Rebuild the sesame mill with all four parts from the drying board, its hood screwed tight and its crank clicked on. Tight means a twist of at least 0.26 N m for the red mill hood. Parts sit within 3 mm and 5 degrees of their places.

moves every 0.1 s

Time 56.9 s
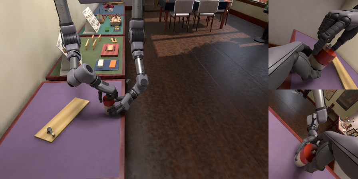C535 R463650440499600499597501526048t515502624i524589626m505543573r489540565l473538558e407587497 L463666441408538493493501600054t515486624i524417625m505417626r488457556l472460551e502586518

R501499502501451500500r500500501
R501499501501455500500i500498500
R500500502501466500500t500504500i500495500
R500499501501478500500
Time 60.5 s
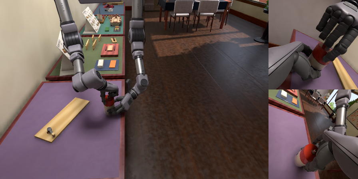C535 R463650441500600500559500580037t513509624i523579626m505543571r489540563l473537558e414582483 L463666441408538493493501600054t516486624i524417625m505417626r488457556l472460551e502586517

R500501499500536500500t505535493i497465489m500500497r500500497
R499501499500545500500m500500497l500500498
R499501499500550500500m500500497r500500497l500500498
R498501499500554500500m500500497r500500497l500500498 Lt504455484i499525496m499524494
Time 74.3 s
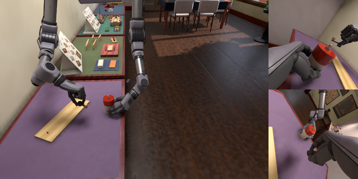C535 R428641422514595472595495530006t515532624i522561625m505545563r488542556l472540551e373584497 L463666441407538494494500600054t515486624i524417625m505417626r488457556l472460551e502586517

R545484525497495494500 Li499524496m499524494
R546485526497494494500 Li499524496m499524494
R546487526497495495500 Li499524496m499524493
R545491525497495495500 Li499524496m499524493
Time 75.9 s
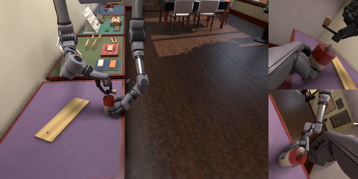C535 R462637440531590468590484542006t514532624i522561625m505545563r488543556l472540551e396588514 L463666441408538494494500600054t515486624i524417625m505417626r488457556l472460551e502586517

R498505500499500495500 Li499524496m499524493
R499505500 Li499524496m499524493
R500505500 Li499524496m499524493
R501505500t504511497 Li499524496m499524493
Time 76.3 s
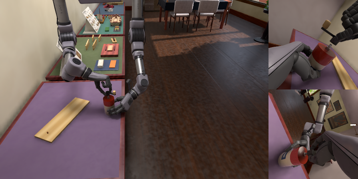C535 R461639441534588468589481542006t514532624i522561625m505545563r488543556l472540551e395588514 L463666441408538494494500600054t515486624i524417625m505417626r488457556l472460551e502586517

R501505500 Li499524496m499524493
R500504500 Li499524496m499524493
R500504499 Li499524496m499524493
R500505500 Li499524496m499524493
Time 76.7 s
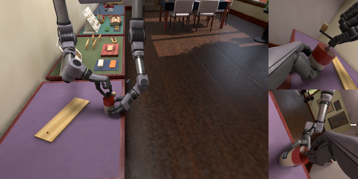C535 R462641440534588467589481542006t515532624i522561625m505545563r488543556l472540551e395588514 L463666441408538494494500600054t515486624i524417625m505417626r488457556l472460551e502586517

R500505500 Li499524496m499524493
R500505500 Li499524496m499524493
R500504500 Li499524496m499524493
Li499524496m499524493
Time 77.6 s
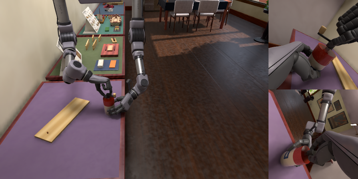C535 R462642441534588467589481542006t515532624i522561625m505545563r488543556l472540551e396588514 L463666441408538494494500600054t515486624i524417625m505417626r488457556l472460551e502586517

Rt500499500i500501500 Li499524496m499524493
Li499524496m499524493
Rt500499500i500501500 Li499524496m499524493
Ri500501500 Li499524496m499524493
Rt501495500i501505500m500500501 Li499524496m499524493
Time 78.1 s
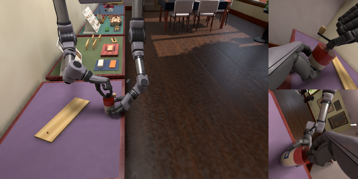C535 R462643441534588468589481542009t515530624i522564626m505545563r488543556l472540551e396588514 L463666441408538494494500600054t515486624i524417625m505417626r488457556l472460551e502586517

Rt501495500m500499505r500498504l500499504 Li499524496m499524493
Rm500500506r500499505 Li499524496m499524493
Rt500498500m500500506r500499505l500499504 Li499524496m499524493
R500496500i500501500m500500506r500499505l500499504 Li499524496m499524493
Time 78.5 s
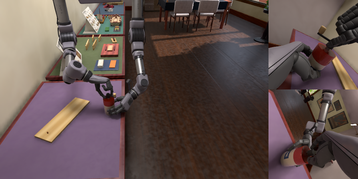C535 R462643441534588468589481542016t515525624i522568626m505544570r488542561l473539555e396588514 L463666441408538494494500600054t515486624i524417625m505417626r488457556l472460551e502586517

R500489500m500499505r500499504l500499504 Li499524496m499524493
R497486498r500498504 Li499524496m499524493
R491488494l500499502 Li499524496m499524493
R489493491 Li499524496m499524493
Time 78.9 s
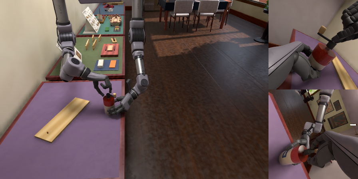C535 R459638439534588467589481542016t515525624i522569626m505543574r489540566l473538559e394588513 L463666441407538494494500600054t515486624i524417625m505417626r488457556l472460551e502586517

R490497492 Li499524496m499524493
R494501496 Li499524496m499524493
R497503499 Li499524496m499524493
R499505500 Li499524496m499524493
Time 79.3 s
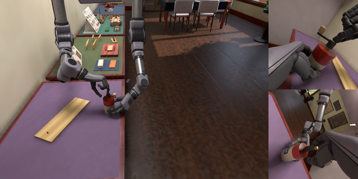C535 R457638438534588468589481542016t515525624i522568626m505543574r489540566l473537559e392588511 L463666441407538494494500600054t515486624i524417625m505417626r488457556l472460551e502586517

R499506500 Li499524496m499524493
R498508500 Li499524496m499524493
R497510501 Li499524496m499524493
R497512502 Li499524496m499524493
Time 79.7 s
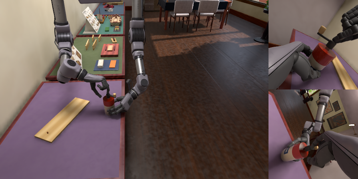C535 R457638437535588468589480542017t515525624i523570625m505543574r489540566l473537559e391588511 L463666441408538494494500600054t515486624i524417625m505417626r488457556l472460551e502585517

R497514502 Li499524496m499524493
R497516502i500498500 Li499524496m499524493
R497517503i500497501 Lt506454484i499524496m499524493
R497517503i500495501 Li499524496m499523494
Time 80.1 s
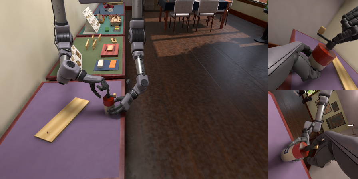C535 R456639437537587468588478542017t515525624i523571625m505543574r489540566l473537559e391588511 L463666441408538494494500600054t515487624i524418625m505417625r488457556l472460551e502585517

Li499523496m499523494
Ri500494500 Li499523496m499523494
Li499523496m499523494
Ri500493500 Li499524496m499523494
R499514504i499492500 Li499524496m499523494
R500509503 Li499524496m499523494
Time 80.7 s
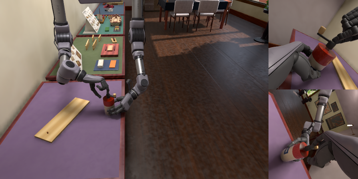C535 R456639437537587468588477541017t515525624i523571626m505543574r489540566l473537559e390588511 L463666441408538494494500600054t515487624i524418625m505417626r488457556l472460551e502586517

R501504502i499492499 Li499523496m499523494
R502499501 Li499524496m499523494
R506496503 Li499524496m499523494
R513497507 Li499524496m499524494
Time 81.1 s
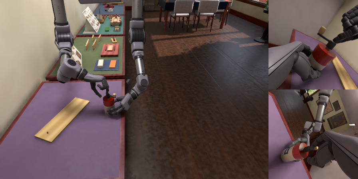C535 R457638438534588468589480542014t515525624i522564625m505543574r489540566l473537559e392588512 L463666441407538494494500600054t515487624i524417625m505417626r488457556l472460551e502586517

R515503509i500502500 Li499524496m499523494
R510511507i501505500 Li499524496m499524493
R504514503 Li499524496m499524493
R501511500 Li499524496m499524493
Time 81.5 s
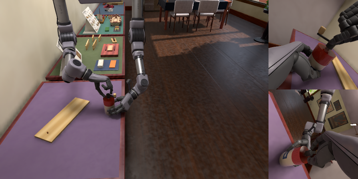C535 R462640440534588468589481542015t515525624i522566625m505543574r489540566l473537559e396588514 L463666441408538494494500600054t515487624i524417625m505417626r488457556l472460551e502586517

R501507500 Li499524496m499524493
Li499524496m499524493
Lt506454484i499524496m499524493
Li499524496m499524493
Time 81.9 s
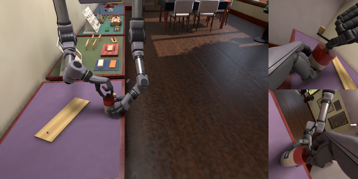C535 R462643440534588468589481542016t515525624i522568625m505543574r489540566l473537559e396588513 L463666441407538494494500600054t515487624i524417625m505417626r488457556l472460551e502586517

Rt500503500i500498500 Li499524496m499524493
Rt500504500i500496500 Li499524496m499523493
Rt500504500 Li499524496m499523494
Rt500504500i500496500 Li499524496m499523494
Rt500503500i500496500 Li499524496m499523494
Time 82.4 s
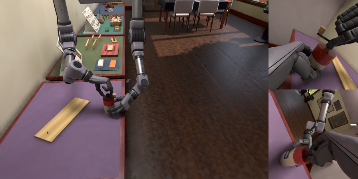C535 R462643440534588468589481542009t515529624i522564625m505543574r489540566l473537559e396588514 L463666441407538494494500600054t515487624i524417625m505417626r488457556l472460551e502586517

Rt500503500i500496500 Li499524496m499523494
Rt500501500i500496500 Li499524496m499523494
Rt500503499i500496499 Li499524496m499523494
Rt501509498i500492497m500500497r500501498l500500498 Li499524496m499523494
Rt501514496i499488495r500500497 Li499524496m499523494
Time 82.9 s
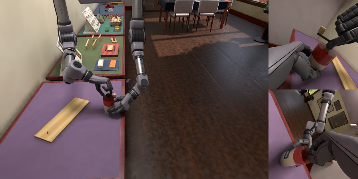C535 R462643440534588468589481542007t515530624i522561625m505543573r489540565l473537559e396588514 L463666441407538494494500600054t515487624i524417625m505417626r488457556l472460551e502586517

Rm500500497l500500497 Li499524496m499523494
R500499500t502514496i499488496m500500497r500500497 Li499524496m499523494
R500498500m500500497r500500497l500500498 Li499524496m499523494
R500497500m500500497l500500498 Li499524496m499523494
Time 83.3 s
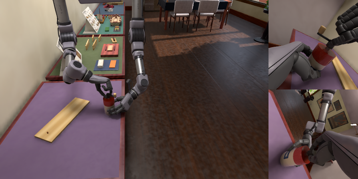C535 R462642440534588468589481542005t514532624i522561625m505543569r489540561l473537556e396588514 L463666441407538494494500600054t515487624i524417625m505417626r488457556l472460551e502586517

Rm500500497r500500497l500500498 Li499524496m499523494
Li499524496m499523494
Rt503513496i499487495m500500497r500501497l500501498 Li499524496m499523494
Li499524496m499523494
Li499524496m499523494
Rt501507498i499494498 Lt502475496i500512499m499512498
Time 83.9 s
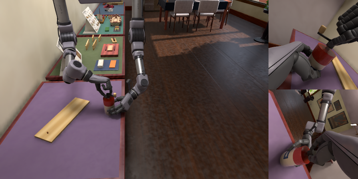C535 R462642440534588468589481542005t514532624i522561625m505543564r488541557l473538553e396588514 L463666441407538494494500600054t516487624i524417625m505417626r488457556l472460551e502586517

R500501500t499500500i500501500m500500501r500499501l500499501 Lt499500500i500501500m500501500
R500502500t500499500 Lt500501500i500499500m500499500
hold
Rt500499500i500501500 Lt501499500i500499500m500499500
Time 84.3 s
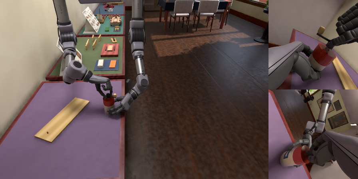C535 R462643440534588467589481542008t514530624i522562625m505543565r489540558l473537554e396588514 L463666441407538494494500600059t515490624i524416625m505415626r488457556l472460551e502586517

Rt500499500 Lt501500500i500499500m500499500
R500496500t500495500i500505500m500500501 Lt501503500i500495500m500495500
R500487500t501492500i501508500m500500504r500500504l500500503 Lt500508500i501492500m500492500r500502504l500501504
R498476500t501491500i501509500m500500506r500500505l500500504 Lt500510500i501490500m500490500r500501505
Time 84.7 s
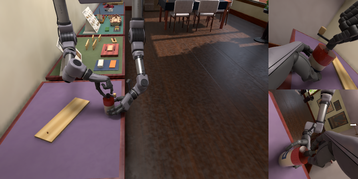C535 R462639440534588467589481542016t514524624i522569625m505543568r489540560l473537555e396588514 L463666441407537494494500600070t515495624i524410626m505409626r488458558l472461553e502586517

R496465501m500500506r500500505l500500504 Lt500510500i501489500m500490500r500501505l500501505
R487463503m500500505r500500504l500500503 L506499500t500508500i501489500m500490500r500501506l500501504
R472470506r500500503 L516497501t500507500i501495500m500492499l500501504
R462479509 L529493502i500497499m500496499r500501504l500501503
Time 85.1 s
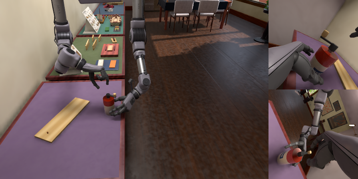C535 R456626442534588467589482542023t515520624i523573625m505543573r489540565l473537559e389588516 L467665441408538494494500600091t515504624i526398625m505399626r489459564l473462557e503586518

R462486509 L540487504t500502500i500499500m500499500
R471492507 L545479504i500500501m500502500
R480495504 L543471503i500502500
R488497502 L533471502i500503500m500503500
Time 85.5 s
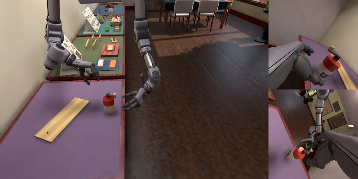C535 R443622445534588468589481542023t515520624i523573625m505543574r489540566l473537559e374585518 L484657442408538494494500600092t515506624i525399626m505399625r489460566l473462559e510587528

R494498501 L521478501i500502500
R497500501 L512487500m500501500
L506494500
L503497500
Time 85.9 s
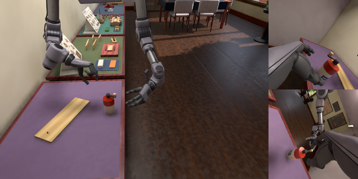C535 R442622445534588468589481542023t515520624i523573625m505543574r489540566l473537559e372584518 L490650443408538495494500600090t515506624i525401626m505401625r489460566l473462559e513588533

L501499500
hold
hold
hold
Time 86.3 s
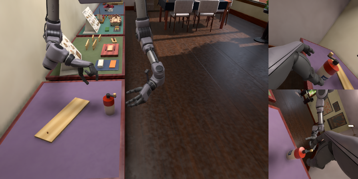C535 R442622445534588468589481542023t515520624i523573625m505543574r489540566l473537559e372584518 L490650443407538494494500600090t515506624i525401626m505400625r489460566l473462559e514588533

hold
hold
hold
hold
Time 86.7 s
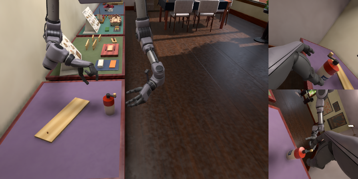C535 R442622445534588468589481542023t515520624i523573625m505543574r489540566l473537559e372585518 L490650443407538494494500600090t515506624i525401626m505400625r489460566l473462559e514588533

done
